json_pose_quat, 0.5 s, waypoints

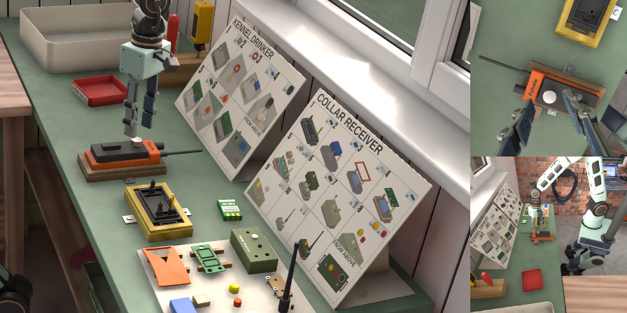R 410 150 932, -1 0 -100, -57 -82 0, 48. Base. Camera 415 -1330 1697, 12 87 -49, 99 -7 13
{"arm": {"position": [0.410, 0.150, 0.932], "rotation": [0.001, 0.955, -0.296, -0.004], "gripper": 0.048}, "base": [0.000, 0.000, 0.000]}

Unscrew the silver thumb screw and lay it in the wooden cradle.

{"arm": {"position": [0.409, 0.148, 0.917], "rotation": [0.000, 0.954, -0.300, 0.001]}}
